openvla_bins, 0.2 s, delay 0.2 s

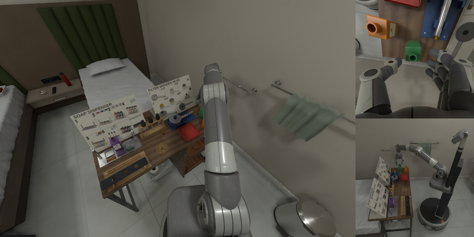R 223 -124 1017, -1 68 74, -66 -56 51, 65, tips 0 -45 176, 30 43 178, 0 43 178, -30 43 178. Base. Camera 823, 0 -68 -74

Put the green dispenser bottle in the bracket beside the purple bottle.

128 134 131 128 127 127 109 128 128 128 128 128 128 128 128 128 128 128 128 128 128 128
